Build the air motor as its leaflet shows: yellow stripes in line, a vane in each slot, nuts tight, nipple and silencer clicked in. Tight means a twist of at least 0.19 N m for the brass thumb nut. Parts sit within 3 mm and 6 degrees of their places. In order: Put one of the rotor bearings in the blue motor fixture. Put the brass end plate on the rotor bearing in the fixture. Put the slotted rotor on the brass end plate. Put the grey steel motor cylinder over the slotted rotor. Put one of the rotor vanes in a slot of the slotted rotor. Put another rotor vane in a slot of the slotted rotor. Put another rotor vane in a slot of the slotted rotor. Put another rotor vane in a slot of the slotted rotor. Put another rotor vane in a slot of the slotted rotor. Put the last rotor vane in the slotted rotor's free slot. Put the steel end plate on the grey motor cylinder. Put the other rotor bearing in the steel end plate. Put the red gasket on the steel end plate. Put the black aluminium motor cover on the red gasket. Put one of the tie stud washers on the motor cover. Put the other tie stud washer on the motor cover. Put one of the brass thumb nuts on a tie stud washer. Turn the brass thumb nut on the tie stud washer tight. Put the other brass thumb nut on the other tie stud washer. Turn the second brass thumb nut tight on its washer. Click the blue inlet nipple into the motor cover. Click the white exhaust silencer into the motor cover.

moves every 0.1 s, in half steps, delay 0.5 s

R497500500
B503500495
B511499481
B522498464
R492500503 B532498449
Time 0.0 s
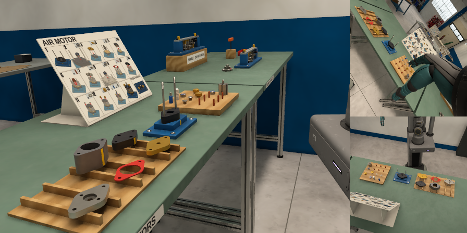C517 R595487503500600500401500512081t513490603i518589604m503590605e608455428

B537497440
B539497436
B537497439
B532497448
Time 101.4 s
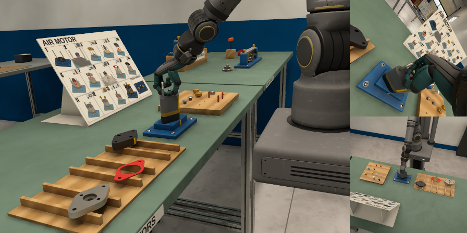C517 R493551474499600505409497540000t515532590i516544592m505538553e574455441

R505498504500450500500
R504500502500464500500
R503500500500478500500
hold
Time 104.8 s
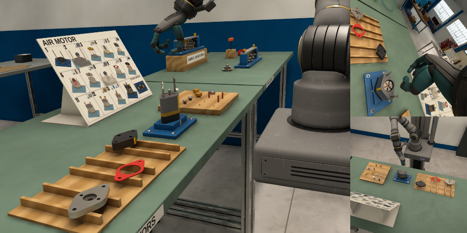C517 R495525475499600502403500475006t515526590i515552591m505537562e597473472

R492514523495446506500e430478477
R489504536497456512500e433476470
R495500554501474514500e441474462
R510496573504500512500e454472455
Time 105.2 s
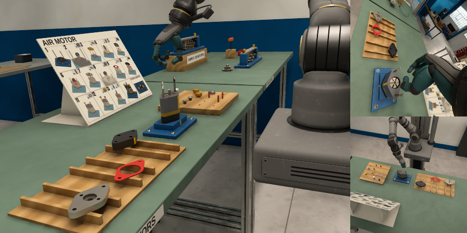C517 R496533476509600500414508450006t515526590i515552591m505537562e588470472

R525494591508524507500e464470449
R542486606510544503500e478470447
R562480616509562498500e486472445
R584476622506580495500e496474445
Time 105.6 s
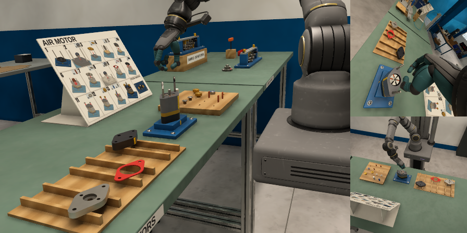C517 R495534482504600499427502432006t515526590i515552591m505537562e577467468

R604474622504594495500e505476446
R613470615502598496500e512478449
R615466601500596500500e512480453
R609464586501586504500e513484458
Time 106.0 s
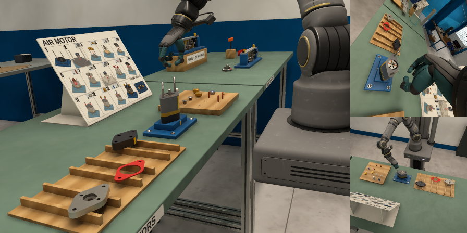C517 R501533499503600503412504452006t515526590i515552591m505537562e573462460

R597462570500574507500e514488462
R584466555500562507500e512490469
R566472541500548507500
R545480526501532504500
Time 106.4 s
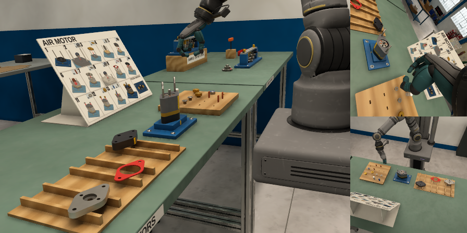C517 R517528515506600501400506497006t515526590i515552591m505537562e574458451

R526490515
R510494507501508502500
hold
hold
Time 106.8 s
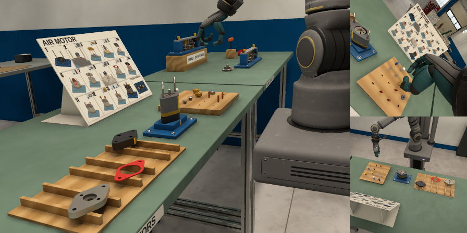C517 R531523525501600500406501534006t515526590i515552591m505537562e576456446

R500500500
hold
R500508500
R498534501
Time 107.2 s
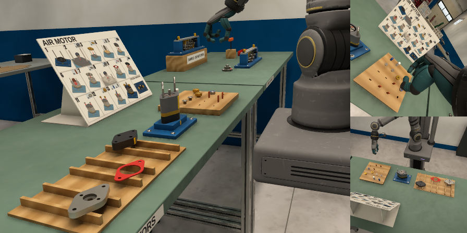C517 R534521527500600500409500541006t515526590i515552591m505537562e577456445

R498570504
R498612504
R498642504
R500656503
R498652501
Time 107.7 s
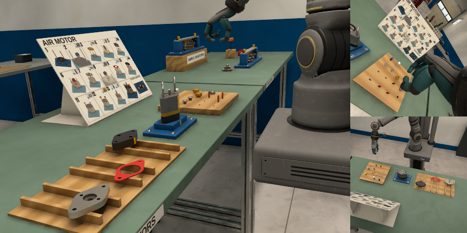C517 R534523527500600500409500541006t515526590i515552591m505537562e577456445

R500628500
R502596499
R502556499
hold
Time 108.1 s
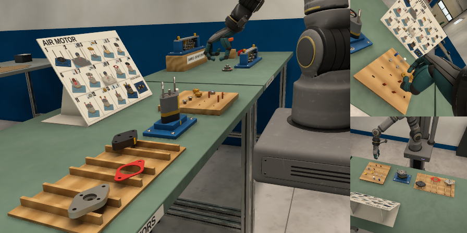C517 R534543527500600500409500541006t515526590i515552591m505537562e575459453

hold
hold
hold
hold
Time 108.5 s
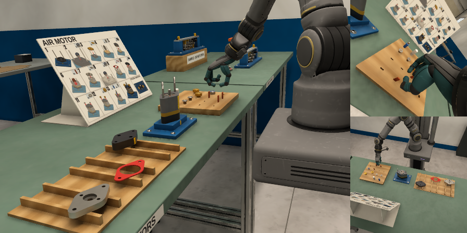C517 R534561527500600500409500541006t515526590i515552591m505537562e574463462

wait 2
R497512500
R497524500499500498500
R497532500
R500530500
R500522500
hold
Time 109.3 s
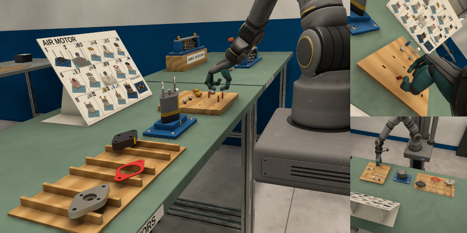C517 R534562527500600500409500541006t515526590i515552591m505537562e574463463

hold
hold
hold
Rt500502500i500497500
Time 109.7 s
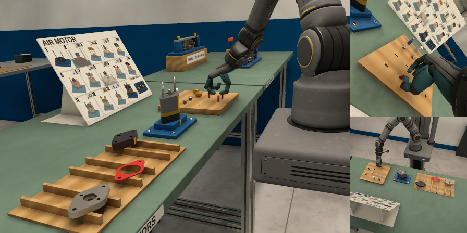C517 R534567527501600500409501541006t515526590i515552591m505537562e574465465

Rt500504500i500495500
Rt500504500
Rt500503500i501495500
Rt500503500i501495500
Rt500503500i501495500
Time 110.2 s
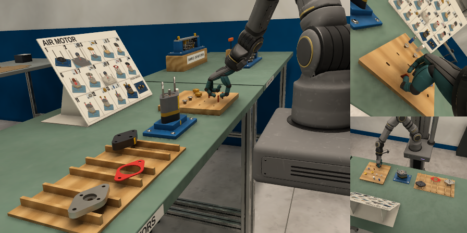C517 R534567527500600500409501541005t515527590i515552592m505537562e574465466

Rt500503500
Rt500500499i500499499
Rt500502498i500497498m500500499
Rt501503497i501496497m500500497
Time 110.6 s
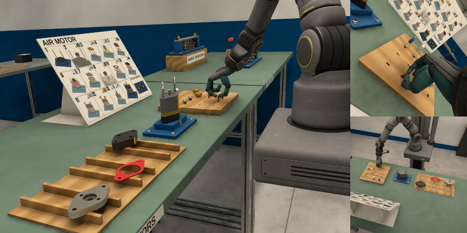C517 R534567527500600500409501541000t515531590i516546592m506537562e574465466

hold
Rt501504498i501496498m500500497
Rt500504499m500500497
hold
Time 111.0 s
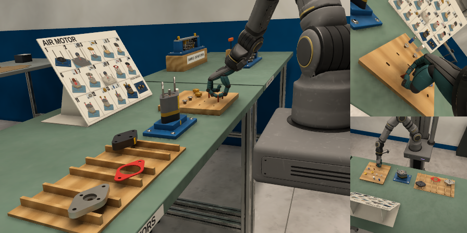C517 R534567527500600500409501541000t515531590i516544592m506537562e574465466

Rm500500497
hold
hold
R500470500m500500498
R496440498
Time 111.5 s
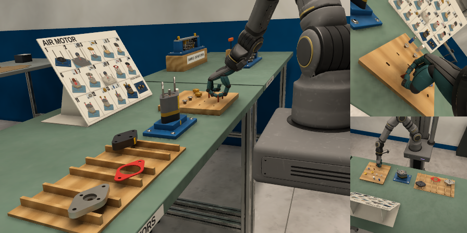C517 R534567527500600500409501541000t515532590i517544592m506537557e574465466

R481406482500496503500
R463390460500490503500i500495497m500501498
R441386434501484504500
R425390414501480504500
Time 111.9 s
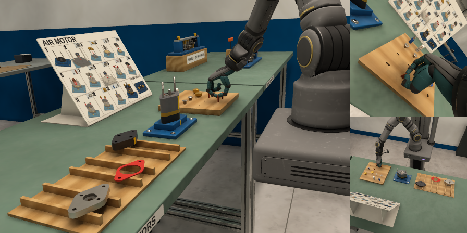C517 R534567527500600500409501541000t515532590i517544592m506537555e574465465

R414394402501476504500
R408398397501474504500
R403412390501474504500
R398428384499472506500
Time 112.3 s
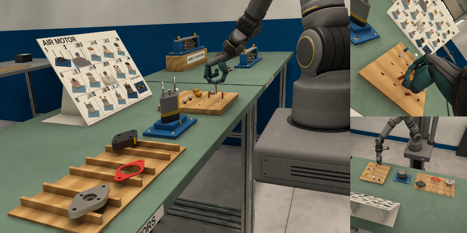C517 R528548520499600500407499536000t514532590i516544592m506538553e574459454

R393454380499470506500
R393478380500470507500
R409514398499474506500
R434540425499482506500
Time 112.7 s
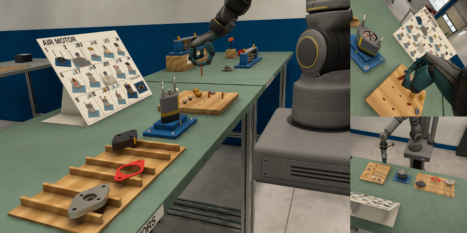C517 R515534506496600501403496524000t514532590i516544592m506538552e576455439

R460556457
R480556480500494503500
R492540493
R499522498
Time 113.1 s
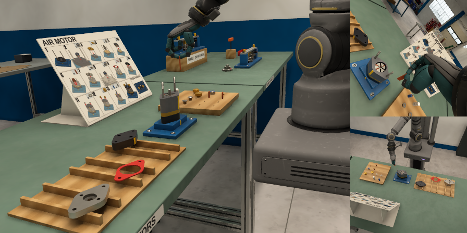C517 R497530485493600501401493507000t514532590i516544592m506538552e576454433

hold
hold
hold
hold
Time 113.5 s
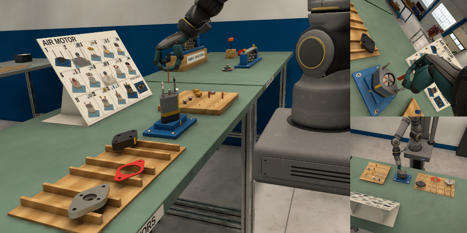C517 R493537481492600500400492504000t514532590i516544592m506538552e573455436

hold
hold
hold
R500502500499494498500
R500504500499490498500
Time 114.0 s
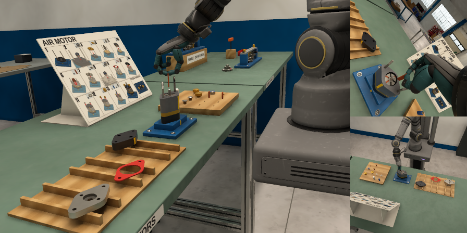C517 R493538481492600500400492504000t514532590i516544592m506538552e573455437

R502512499499490498500
R503518498
R503520498
R502520499
R498514501
R497510502
R497506502
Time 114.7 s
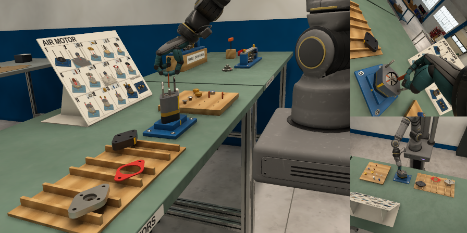C517 R494539481492600499400492500000t514532590i516544592m506538552e572455438

R497506502
R495506504
hold
R498506501
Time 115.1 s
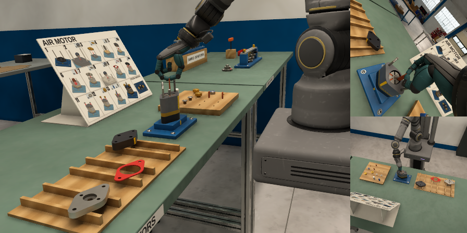C517 R494542480492600499400492499000t514532590i516544592m506538552e572456440

R500506500
hold
R501502502
hold
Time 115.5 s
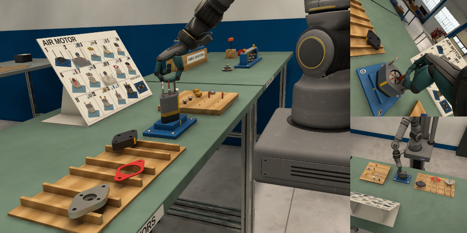C517 R493544481492600499400492499000t514532590i516544592m506538552e571456441

hold
hold
R500508503496500501500i501496498
R500518503493500500500t501503499i501497498m500500501
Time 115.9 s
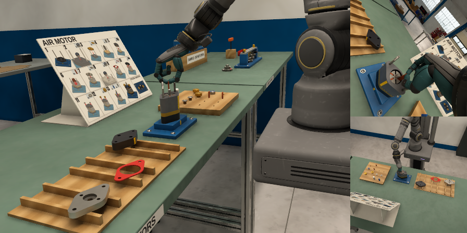C517 R493544481492600499400492499000t514532590i516544592m506538552e571456441

R500528503487500500500t501502499m500499502
R500532503486500498500i500498499m500499503
R500528503486500498500m500499503
R500522503t500501499m500500503
R500514503494500499500t500501500m500500503
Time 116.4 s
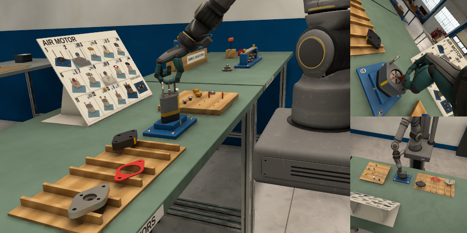C517 R493545481492600497400492499000t515532590i516544592m506538552e570456442

hold
Rm500500502
Ri500499499
R500500500
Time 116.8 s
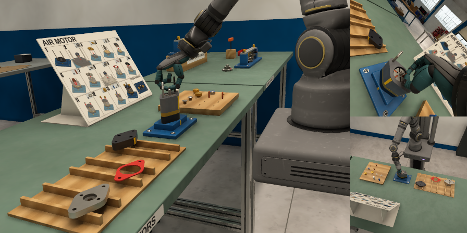C517 R493550481493599490400493499000t515532590i516544592m506537556e568458447

hold
Rm500500501
hold
Rt500501500i500499500
R498498501t500499500i500501500m500500499
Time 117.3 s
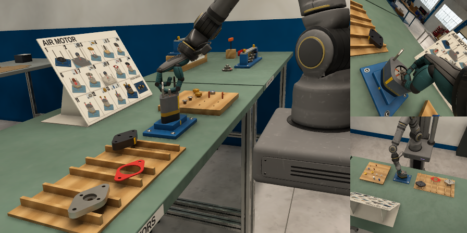C517 R494551481493599489400493500000t515531591i516544592m506537558e568458448

R498496501t500498500
R500490500t500497500i500502500
R500468500t500497500i499503500
R502442503t500495500i499507500m500500501
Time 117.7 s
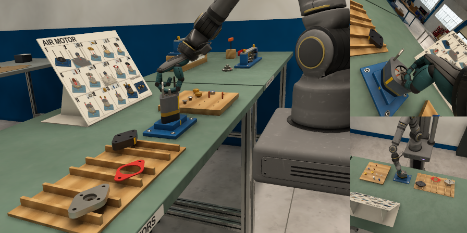C517 R494551481493599489400493500000t515531591i516544592m506537559e568458447

R516420521500504500500t500498500m500500502
R535416544502510499500m500499503
R560438577503516498500m500500502
R582468603505522496500m499500502
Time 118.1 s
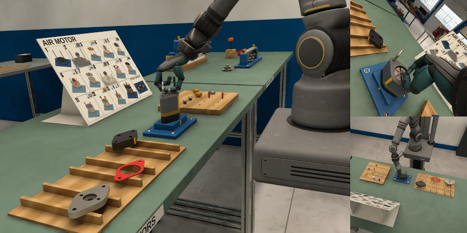C517 R493548481493599489400493500001t515528591i515547592m506537558e568458446

R595500621505526494500
R602526626505528494500
R602546626505528494500m500500501
R599560623505528494500
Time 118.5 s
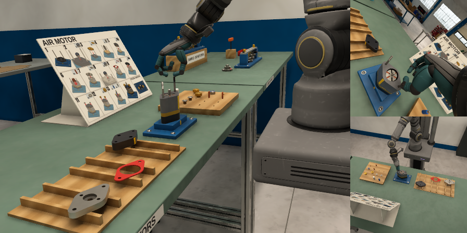C517 R498537487493599490400493504005t514527591i515552592m506536561e572456441

R598568621507526492500
R598572621507526492500
R597572620507526492500
R591572612505526494500
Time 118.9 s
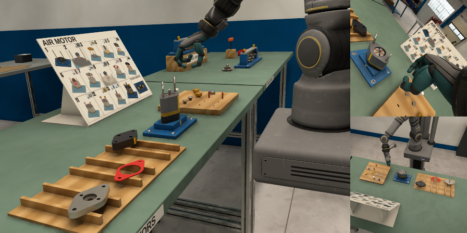C517 R513539506495600494402496518005t514527591i515552592m505536562e573457446

R572570589506520495500
R547564560505514496500e514534555
R526544531
hold
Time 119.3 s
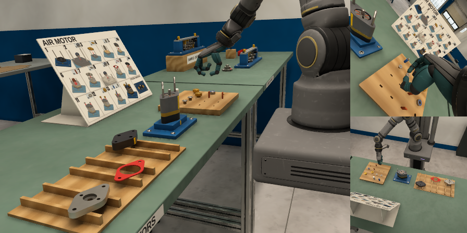C517 R529550526498600497405499532005t514527591i515552592m505536562e573461458

hold
R498502501
hold
hold
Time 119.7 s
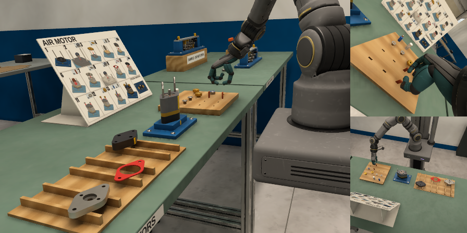C517 R539561538500600499409500541005t514527591i515552592m505536562e574467468

hold
hold
hold
hold
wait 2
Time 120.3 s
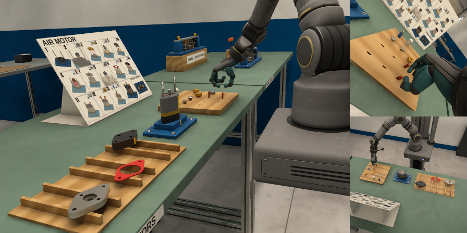C517 R539562539500600500409500541005t514527591i515552592m505536562e574468469

hold
R499510498
R499522498
R499530498
R499530498
R500522500
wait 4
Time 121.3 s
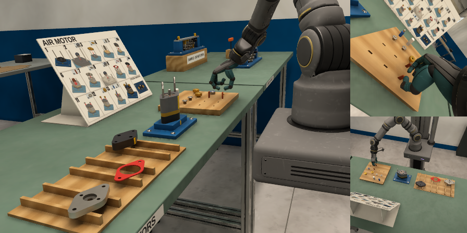C517 R539565538500600500409500541005t514527591i515552592m505536562e575469471

Rt500505500i500495500
hold
Ri501494500
Rt500503500i501494500
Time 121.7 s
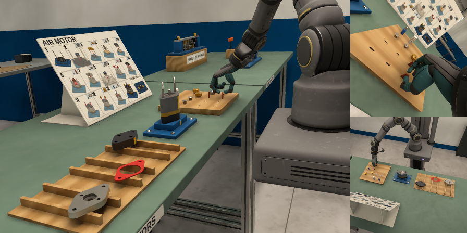C517 R539567538500600500409500541005t514527591i515552592m505536562e575470472

Rt500502500i501494499
Rt500503500
Rt500500499i500498499
Rt501503497i501497497m500500498
Ri501496497m500500497
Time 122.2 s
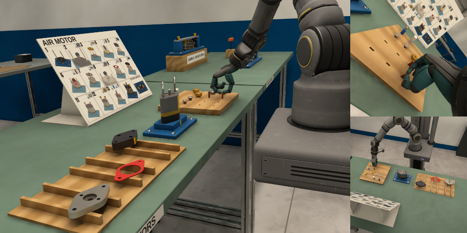C517 R539567538500600500409500541000t515531591i516546592m505536562e575470472

Rt501505497i501495497
Ri500496498m500500497
Rm500500497
R499496498
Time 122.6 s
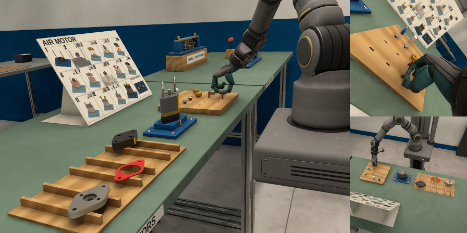C517 R539567538500600500409500541000t515532590i516544592m505536561e575470472

R499470498m500500497
R496442495
R482412479500506500500
R462400453501514502500m500500498
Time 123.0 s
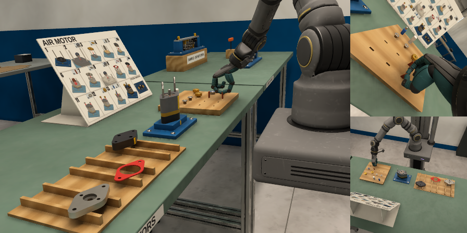C517 R539567538500600500409500541000t515532590i516544592m505536558e575470472

R438400421500524503500
R422408399501530504500
R411416384501534504500m500501499
R408420377502534503500
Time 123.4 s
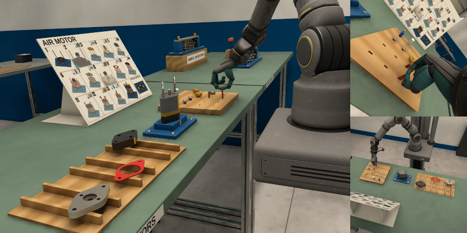C517 R539560538500600500409500542000t515532590i516544592m505536555e574466467

R407422375502536503500
R405424376504536505500
R402432376503538508500
R400444373503538508500
